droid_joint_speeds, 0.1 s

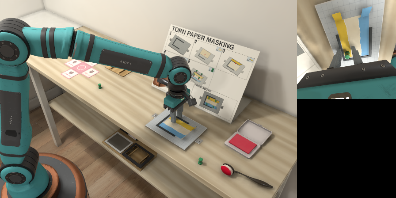R joints 33 11 101 0 68 -132, 636 -371 27, 0 0 -100, -99 -16 0, 31. Camera 37 -980 808, 47 62 -63, 78 -63 -4

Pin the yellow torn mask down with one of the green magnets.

[-0.03, -0.04, 0.05, 0.00, -0.01, 0.03, 0.72]
